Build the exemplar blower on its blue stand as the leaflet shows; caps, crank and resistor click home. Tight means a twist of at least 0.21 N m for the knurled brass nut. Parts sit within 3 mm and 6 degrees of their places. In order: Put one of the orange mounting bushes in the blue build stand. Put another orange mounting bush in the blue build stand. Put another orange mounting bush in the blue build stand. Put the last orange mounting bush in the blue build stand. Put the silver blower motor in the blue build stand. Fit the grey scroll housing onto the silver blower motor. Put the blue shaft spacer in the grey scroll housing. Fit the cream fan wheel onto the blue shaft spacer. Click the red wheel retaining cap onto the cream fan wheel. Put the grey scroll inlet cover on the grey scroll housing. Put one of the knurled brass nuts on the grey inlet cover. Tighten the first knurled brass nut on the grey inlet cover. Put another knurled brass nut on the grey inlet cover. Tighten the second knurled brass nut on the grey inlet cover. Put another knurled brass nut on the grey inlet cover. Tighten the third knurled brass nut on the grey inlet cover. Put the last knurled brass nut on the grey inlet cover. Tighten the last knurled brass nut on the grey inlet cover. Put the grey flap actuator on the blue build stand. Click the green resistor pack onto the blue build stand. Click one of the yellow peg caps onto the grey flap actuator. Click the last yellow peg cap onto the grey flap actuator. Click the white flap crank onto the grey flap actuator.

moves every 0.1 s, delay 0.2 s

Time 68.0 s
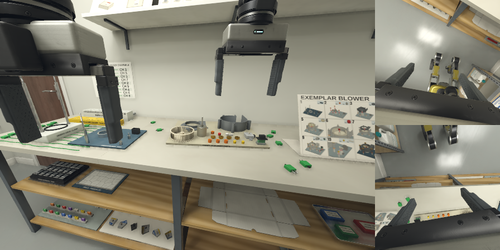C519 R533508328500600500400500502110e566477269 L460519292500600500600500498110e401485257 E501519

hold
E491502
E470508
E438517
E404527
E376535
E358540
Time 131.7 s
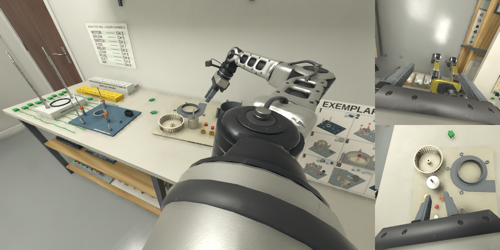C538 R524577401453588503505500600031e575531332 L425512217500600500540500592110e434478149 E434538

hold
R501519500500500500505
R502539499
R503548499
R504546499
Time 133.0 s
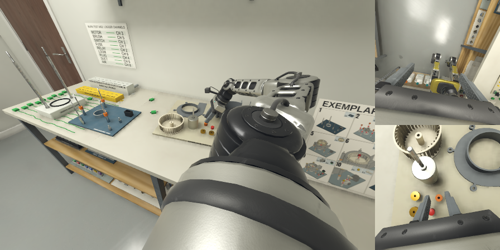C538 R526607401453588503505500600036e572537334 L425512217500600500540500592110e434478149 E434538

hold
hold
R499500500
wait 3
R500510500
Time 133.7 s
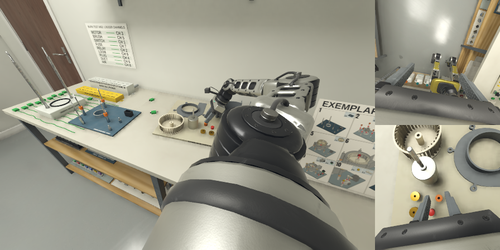C538 R525607401453588503505500600036e572537334 L425512217500600500540500592110e434478149 E434538

R500520501
R500519501
R500512501
R500505500
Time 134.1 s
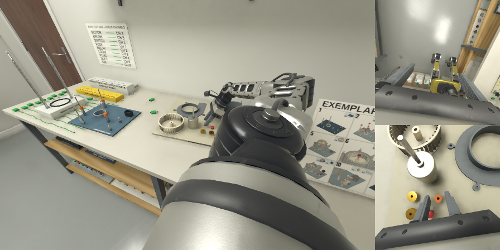C538 R525612401453588503505500600036e571538335 L425512217500600500540500592110e434478149 E434538

hold
hold
hold
R500500500500500499465
hold
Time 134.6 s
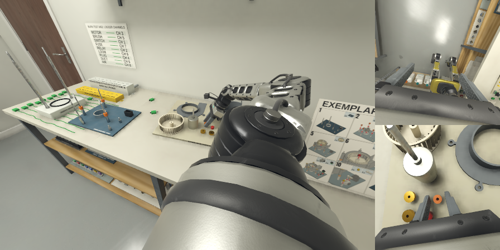C538 R525615401453588503505500600036e570538336 L425512217500600500540500592110e434478149 E434538

hold
hold
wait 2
R500491500
R500476500
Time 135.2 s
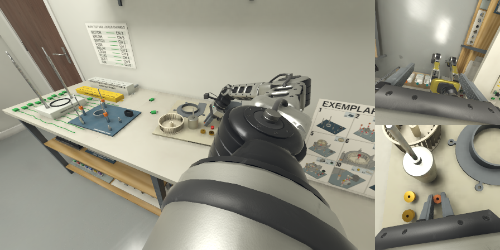C538 R525615401454589503505500600018e570538336 L425512217500600500540500592110e434478149 E434538

R500462499
R499453499e510492490
R494450496
R486453491
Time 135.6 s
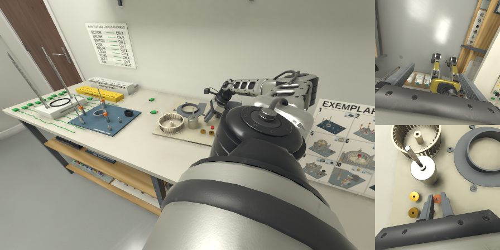C538 R525606401454589503505499600018e572536334 L425512217500600500540500592110e434478149 E434538

R475463483
R465475476499500501500
R459485472e502497498
R457491471e500499500
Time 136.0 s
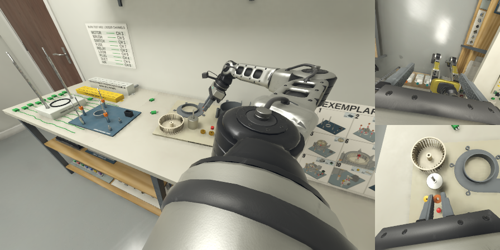C538 R519587397454589503505499600018e576532331 L425512217500600500540500592110e434478149 E434538

R455492471500501500500e497497503
R455493471e495498506
R456494471
R457494471
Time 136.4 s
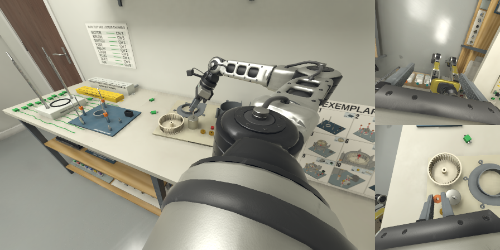C538 R502582385454589503506500600018e576530331 L425512217500600500540500592110e434478149 E434538

R457494470
R456493470
R457493472
R460494474
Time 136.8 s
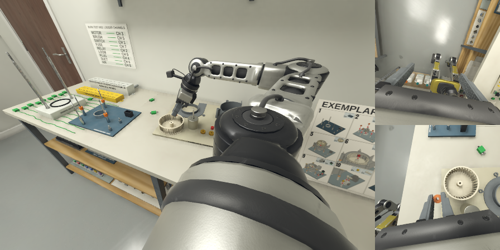C538 R483579373454589503506500600018e571529335 L425513217500600500540500592110e434478149 E434538

R467495477
R475496483
R484497489
hold
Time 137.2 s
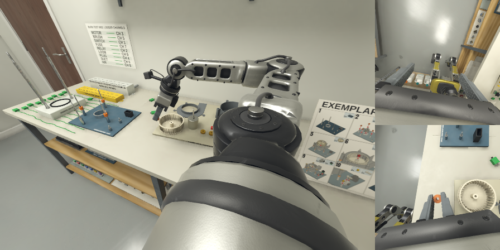C538 R466577361454589503506500600018e562530343 L425513217500600500540500592110e434478149 E434538

hold
R500500500
hold
hold
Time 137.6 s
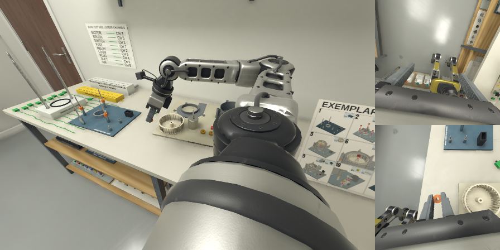C538 R462576359454589503506500600018e559530345 L425513217500600500540500592110e434478149 E434538

B502500500
B508500500
B517500500
B527500501
B536500501
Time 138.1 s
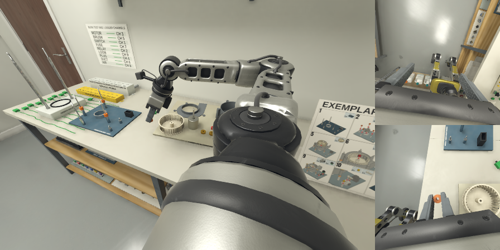C538 R462576359453588503506500600018e558530345 L425512217500600500540500592110e433478149 E434538

B544500501
B550500501
B556500501
B561500501
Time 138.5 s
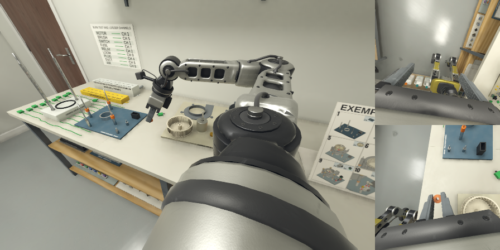C538 R462576359453588503506500600018e558530345 L425512217500600500540500592110e434478149 E434538

B566500501
B569500502
B571500502
B571500502
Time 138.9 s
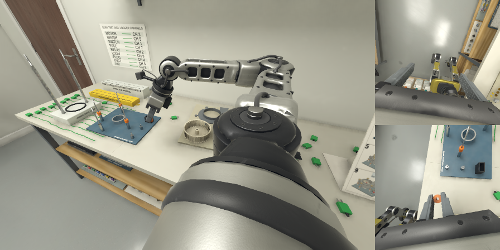C538 R462576359453588503506500600018e558530345 L425512217500600500540500592110e434478149 E434538

B571500501
B569500501
B566500501
B562501502
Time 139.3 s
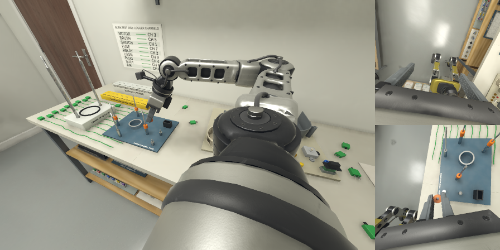C538 R462576359454589503506500600018e555530346 L425513217500600500540500592110e430478150 E434538

B557501502
B550500501
B543499501
B536500501
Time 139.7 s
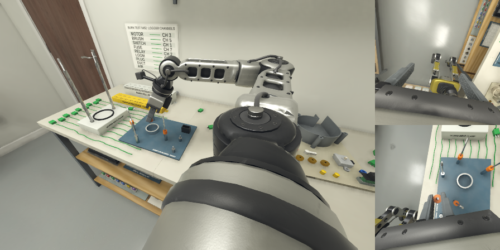C538 R462576359454589503506500600018e559530345 L425513217500600500540500592110e434478149 E434538

B528500500
B519500500
B509500500
hold
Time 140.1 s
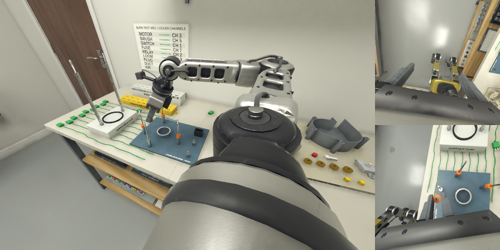C538 R462576358454589503506500600018e558530345 L425513217500600500540500592110e433478149 E434538

hold
hold
hold
hold
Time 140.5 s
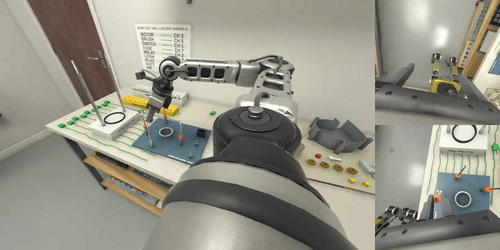C538 R462576359454589503506500600018e559530345 L425513217500600500540500592110e434478149 E434538

hold
hold
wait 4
R495502501
R491504501
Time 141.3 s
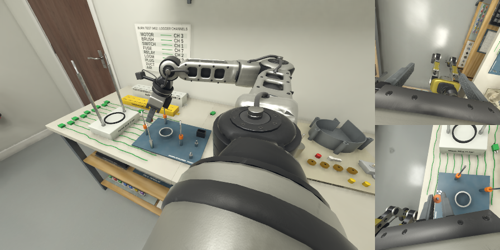C538 R462576359454588503506500600018e559530345 L425513217500600500540500592110e434478149 E434538

R489506502
R490506502500501501500
R493505501
R498505500
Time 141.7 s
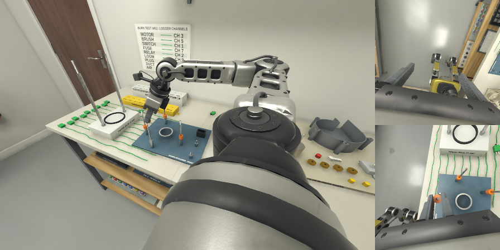C538 R460577359454589503506500600018e556530346 L425513217500600500540500592110e434478149 E434538

R500506500
R500508500
R500517500
R500526500
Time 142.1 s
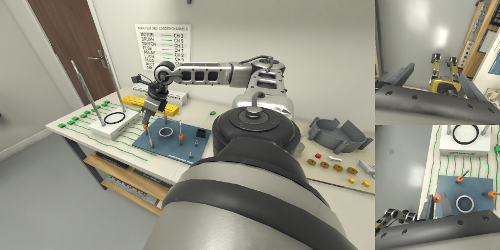C538 R457580359453588503507500600018e555530347 L425513217500600500540500592110e434478149 E434538

R500531500
R500532500
R500531500
R500530500
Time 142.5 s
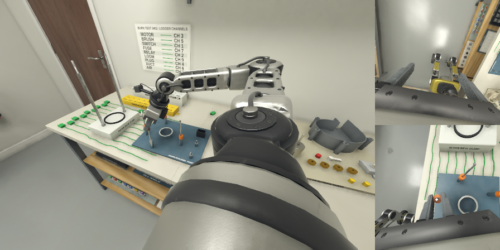C538 R457589359453588503507500600018e554531347 L425513217500600500540500592110e434478149 E434538

R500526500
R500519500
R500510500
hold
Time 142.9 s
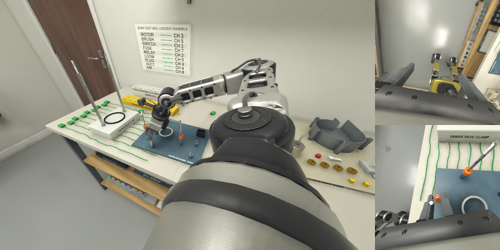C538 R457602359453588503507500600018e551532349 L425513217500600500540500592110e434478149 E434538

hold
hold
R501501500500500500513
hold
hold
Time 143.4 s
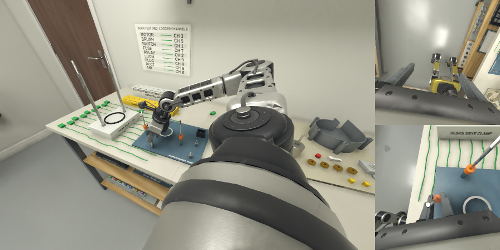C538 R457604359453588503507500600018e551532349 L425513217500600500540500592110e434478149 E434538

hold
R499494500
R499485500
R500471500
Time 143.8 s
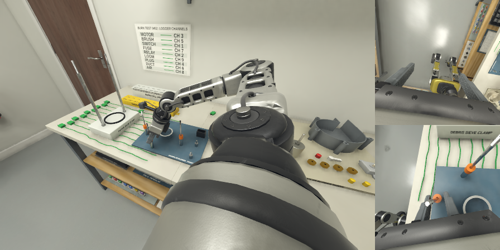C538 R458605359453588503507500600031e551532349 L425513217500600500540500592110e434478149 E434538

R501457500
R505450503500500498500
R514452508500500496500
R526464515499500494500
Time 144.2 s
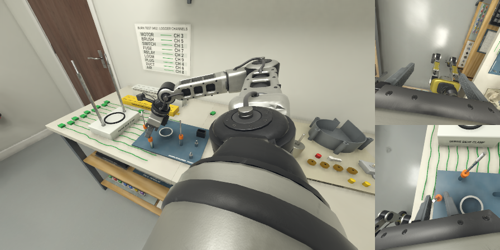C538 R457593359453588504507500600031e553531348 L425513217500600500540500592110e434478149 E434538

R538480522499499491500e515500492
R545493526499499489500e515500491
R548499528499500488500e512498492
R549501529499500488500e511499493
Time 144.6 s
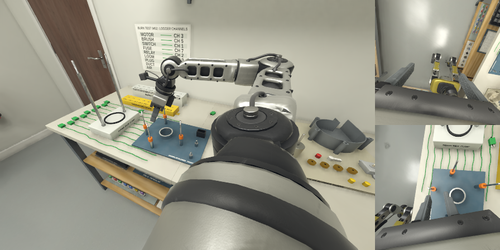C538 R468578365460592503507500600031e559529345 L425513217500600500540500592110e434478149 E434538

R548502529500500488500
R548502528500500488500
R549501528499500488500
R547500527499499489500
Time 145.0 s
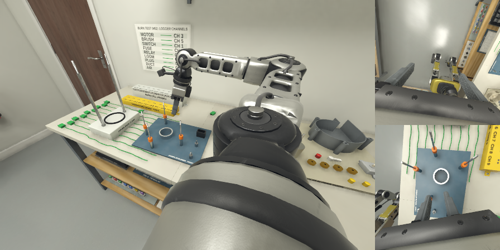C538 R488578377476597502506500600031e564529341 L425513217500600500540500592110e434478149 E434538

R544500526500499489500
R538500522500500491500
R529501516500500493500
R517501510500500495500
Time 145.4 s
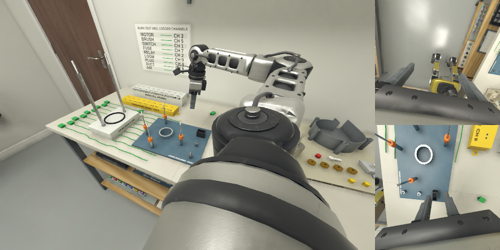C538 R508578389492600500505500600031e565527340 L425513217500600500540500592110e434478149 E434538

R507500505
hold
hold
hold
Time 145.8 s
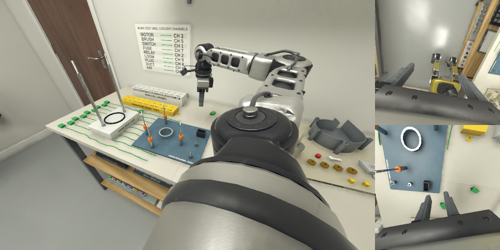C538 R517578394500600500505500600031e565527340 L425513217500600500540500592110e434478149 E434538

B497500500
B491500500
B482500500
B472500499
B463500499
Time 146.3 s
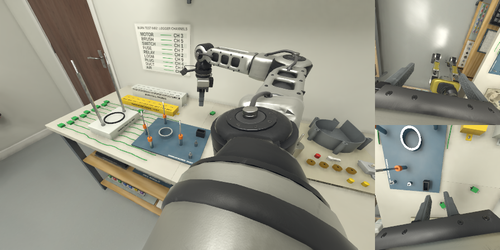C538 R517578394500600500505500600031e565527340 L425513217500600500540500592110e434478149 E434538

B455500499
B448500500
B441500499
B436500499
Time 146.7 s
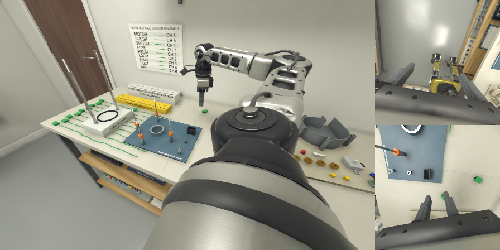C538 R517578394500600500505500600031e565527340 L425513217500600500540500592110e434478149 E434538

B433500499
B431500499
B430500499
B430500499
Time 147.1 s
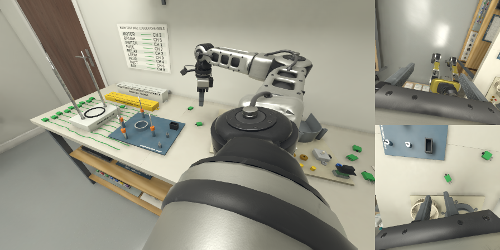C538 R517578394500600500505500600031e565527340 L425513217500600500540500592110e434478149 E434538

B431500499
B434500499
B439500499
B444500499
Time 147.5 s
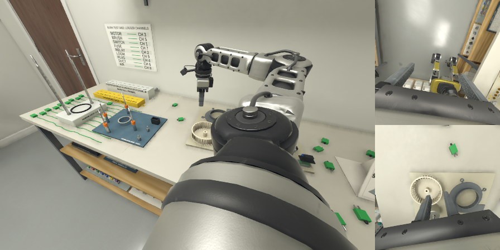C538 R516578394500600500505500600031e565527340 L425513217500600500540500592110e434478149 E434538

B451500499
B458500500
B467500500
B476500500
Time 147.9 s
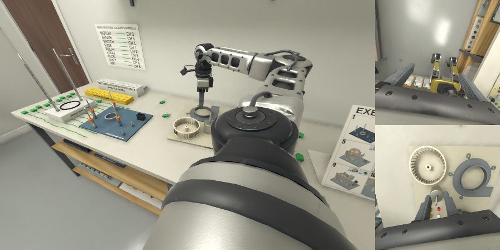C538 R516578394500600500505500600031e565527340 L425513217500600500540500592110e434478149 E434538

B485500499
hold
hold
hold
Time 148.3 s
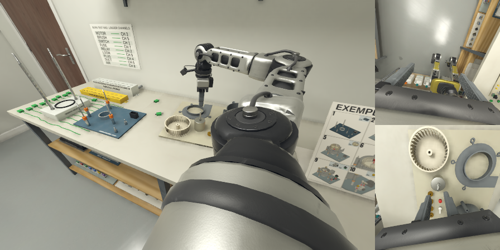C538 R516578394500600500505500600031e565527340 L425513217500600500540500592110e434478149 E434538

hold
hold
R499518501500500500540
R498536502500500500540
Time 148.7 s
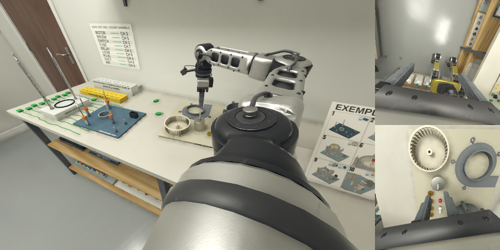C538 R517578394500600500505500600031e565527340 L425513217500600500540500592110e434478149 E434538

R498540501500500500526
R499534501
R499525500
R499517500
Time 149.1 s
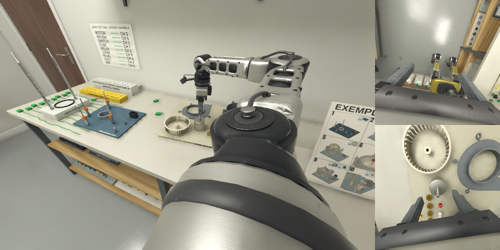C538 R516587394500600500505500600071e564527341 L425513217500600500540500592110e434478149 E434538

R500509500
hold
hold
hold
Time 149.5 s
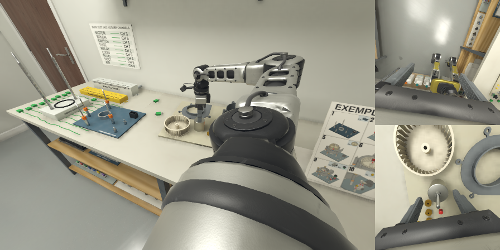C538 R516597394500600500505500600074e563527342 L425513217500600500540500592110e434478149 E434538

R501515501
R502529501
R502528501
R501517500
